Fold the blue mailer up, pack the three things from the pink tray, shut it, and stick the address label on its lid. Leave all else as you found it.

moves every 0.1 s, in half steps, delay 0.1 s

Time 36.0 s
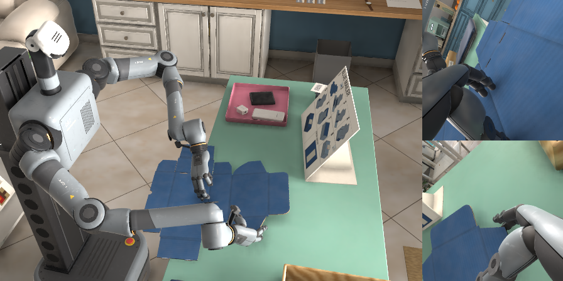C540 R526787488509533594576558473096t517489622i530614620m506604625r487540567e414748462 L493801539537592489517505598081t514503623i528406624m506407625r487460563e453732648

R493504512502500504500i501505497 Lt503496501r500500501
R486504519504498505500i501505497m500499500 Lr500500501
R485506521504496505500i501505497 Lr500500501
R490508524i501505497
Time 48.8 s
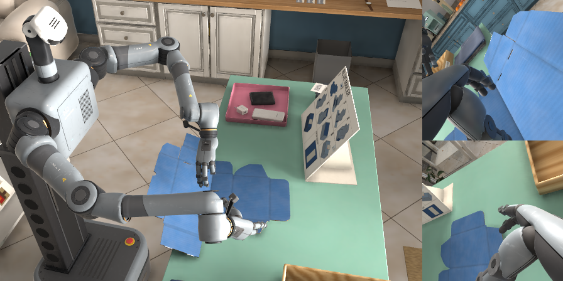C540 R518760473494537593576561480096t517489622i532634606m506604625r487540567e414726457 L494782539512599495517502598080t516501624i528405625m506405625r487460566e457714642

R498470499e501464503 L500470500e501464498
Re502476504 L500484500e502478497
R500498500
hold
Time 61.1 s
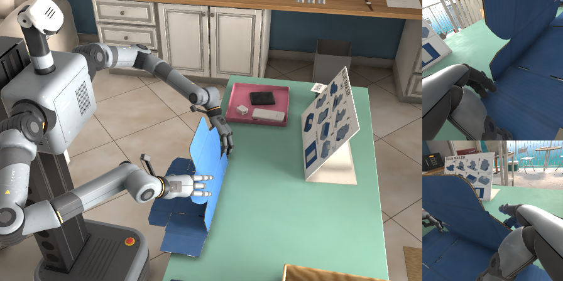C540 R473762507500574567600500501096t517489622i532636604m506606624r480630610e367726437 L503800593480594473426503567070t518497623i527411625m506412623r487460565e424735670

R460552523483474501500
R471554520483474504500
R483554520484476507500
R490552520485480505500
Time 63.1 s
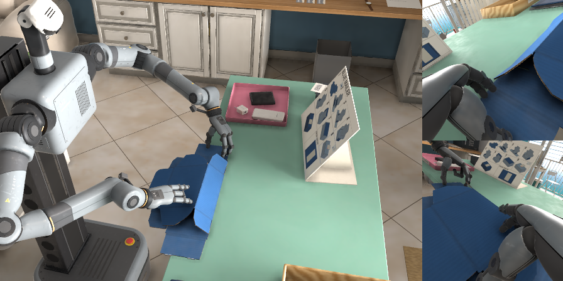C540 R456791515500591541595487529096t517489622i532636604m506606624r480629611e359737441 L503800593480594473426503567070t518497623i527411625m506412623r487460565e424735670

R527436486514504527500
R530434486516508524500
R538434481518514516500r500501500
R547436477519522507500
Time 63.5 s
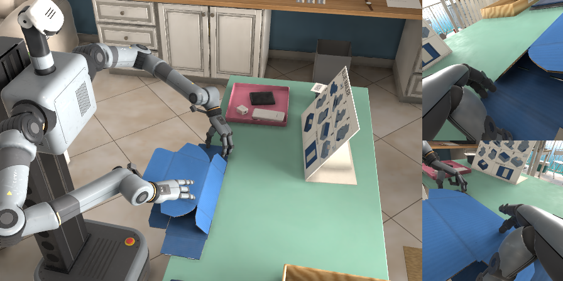C540 R460779513486585551597501525096t517489622i532636604m506604625r480629610e367727437 L503800593480594473426503567070t518497623i527411625m506412623r487460565e424735670

R554438477519526500500
R557446479517526499500
R560464483514522499500
R561478485512518503500
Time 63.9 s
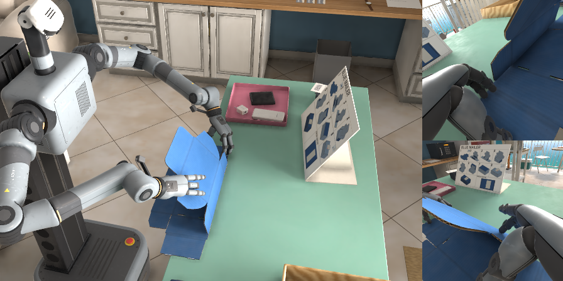C540 R470765508494577564600501508096t517489622i532636604m506604625r480630610e368724436 L503800593480594473426503567070t518497623i527411625m506412623r487460565e424735670

R557486488510516504500
R550490491508514502500
R545496492506510501500
R540500492506508501500
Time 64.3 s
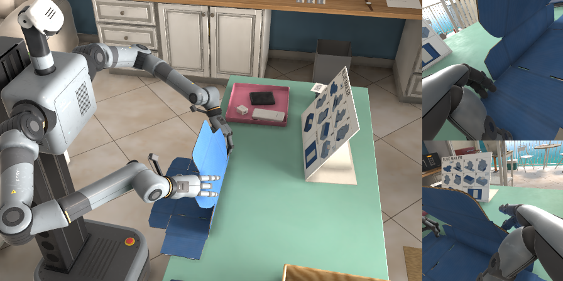C540 R482761505501572570600502496096t517489622i532636604m506604625r480630610e373727438 L503800593480594473426503567070t518497623i527411625m506412623r487460565e424735670

R537502492506508501500
R537504492503506502500
R541506490503506502500
R542510486503506502500
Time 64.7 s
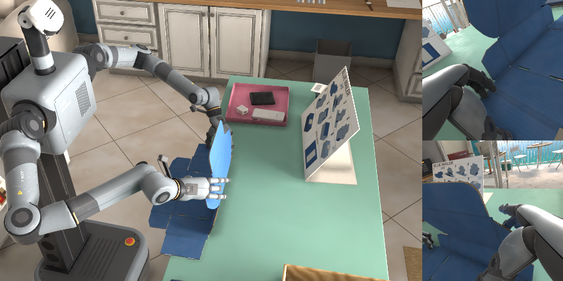C540 R489760503504569573600503491096t517489622i532636604m506604625r480630610e378730440 L503800593480594473426503567070t518497623i527411625m506412623r487460565e424735670

R541512483502506504500
R538512476
R529510464501506503500
R509506447500508500500e486488492
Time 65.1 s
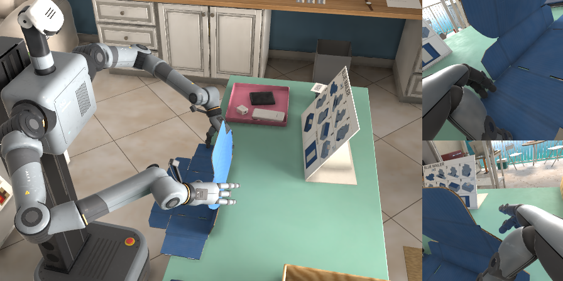C540 R497762499505567574599505488096t517489622i532636604m506604625r480630610e383731442 L503800593480594473426503567070t518497623i527411625m506412623r487460565e424735670

R478502428498508496500e454476476
R458498416494508494500
R449496410494508494500
R459496426496506495500
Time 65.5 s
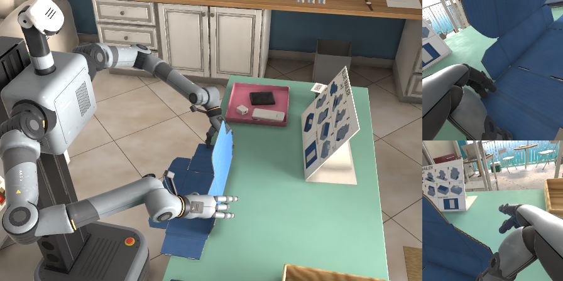C540 R494762487510568573598504483096t517489622i532636604m506604625r480630610e375727438 L503800593480594473426503567070t518497623i527411625m506412623r487460565e424735670

R481500462
R500502493
R506502501
hold
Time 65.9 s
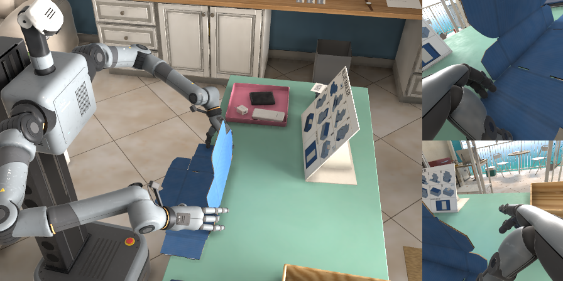C540 R487761475515569571598500479096t517489622i532636604m506604625r480630610e367723436 L503800593480594473426503567070t518497623i527411625m506412623r487460565e424735670

R507504500
R513504498 L500532500 B497500500
R520504498 L507532500 B493500500
R523502497 L512532500 B490500500
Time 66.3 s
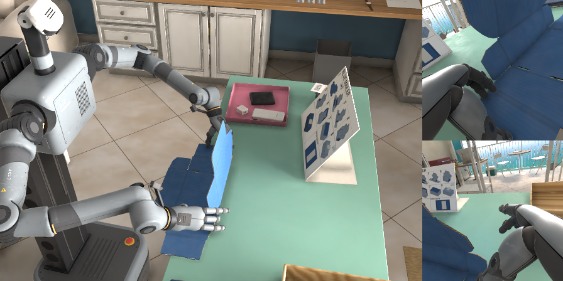C540 R487761475515569571598500479096t517489622i532636604m506604625r480630610e367723436 L503800593480594473426503567070t518498623i527411625m506413623r487460565e423735669

R524500499 L515532498 B489500500
R526502495 L515532498 B488500500
R526504495 L515532498 B489500500
R523502497 L510532499 B491500499
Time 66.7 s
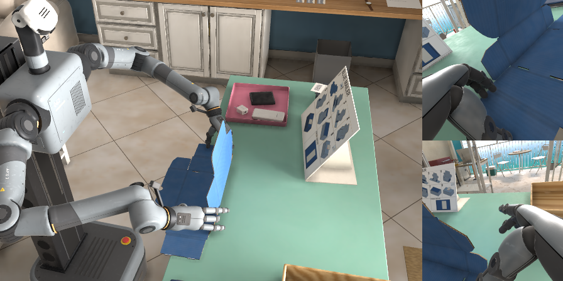C540 R487761475515569571598500479096t517489622i532636604m506604625r480630610e367725438 L503800593480594473426503567070t518497623i527411625m506412623r487460565e422737668

L504532500 B494500499
R509504501
hold
hold
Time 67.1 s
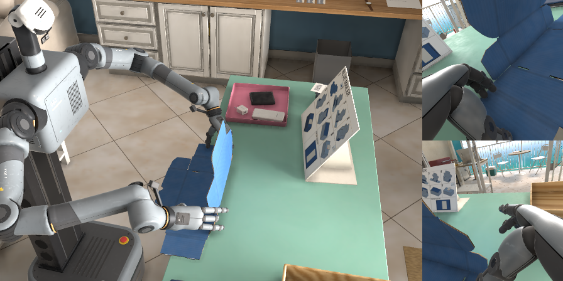C540 R486760475515569571598500479096t517489622i532636604m506604625r480630610e366726440 L503800593480594473426503567070t518497623i527411625m506411623r487460565e421737667

hold
hold
Re501510503 L504504500500500500500
Re500532512
Re499552521 Lr500500501
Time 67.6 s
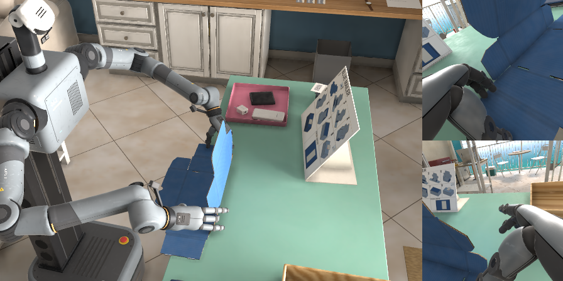C540 R486761475515569571598500479096t517489622i532636604m506604625r480630610e366727440 L503800593480594474426503567069t517496623i527411625m506412623r487460565e421737667

Re502560527 Lt500500501m500498501r500500502
Re505562531 Lm500497501
Re509562536 Lm500497501
Re509554536 Lt500501500
